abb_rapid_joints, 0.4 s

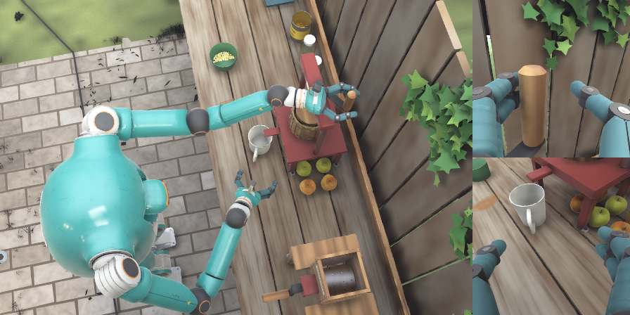R joints 43 26 -41 101 40 -49 92, 513 59 156, 47 68 -56, 82 -57 0, 114, tips 0 -66 145, 12 65 147, -12 65 147. L joints 77 13 10 60 -146 32 -112, 818 117 538, 93 -36 9, -37 -93 0, 48, tips 0 33 146, 12 -33 147, -12 -31 147. Torso joints 473. Camera 340 -515 2024, 6 34 -94, 98 -20 -1
T_ROB_R: MoveAbsJ [43.3,26.0,-41.1,101.2,40.4,-49.0,91.9], vmax, fine, tool0;
T_ROB_R: g_MoveTo 114.4;
T_ROB_R: Set_thumb [0.0,-66.5,145.4];
T_ROB_R: Set_index [11.5,64.9,146.8];
T_ROB_R: Set_middle [-11.5,65.1,146.9];
T_ROB_L: MoveAbsJ [76.7,12.5,10.2,59.8,-145.9,32.4,-112.2], vmax, fine, tool0;
T_ROB_L: g_MoveTo 47.8;
T_ROB_L: Set_thumb [0.0,33.1,145.5];
T_ROB_L: Set_index [11.5,-32.8,146.7];
T_ROB_L: Set_middle [-11.5,-30.8,146.6];
Set_torso [473.4];

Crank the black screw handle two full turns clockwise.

T_ROB_R: MoveAbsJ [43.3,26.0,-41.1,101.1,40.5,-49.0,91.8], vmax, fine, tool0;
T_ROB_R: g_MoveTo 114.3;
T_ROB_R: Set_thumb [0.0,-66.4,145.4];
T_ROB_L: MoveAbsJ [77.1,9.6,13.4,60.5,-159.8,31.5,-104.8], vmax, fine, tool0;
T_ROB_L: g_MoveTo 42.9;
T_ROB_L: Set_thumb [0.0,28.3,145.3];
T_ROB_L: Set_index [11.5,-30.4,146.7];
T_ROB_L: Set_middle [-11.5,-30.8,146.4];
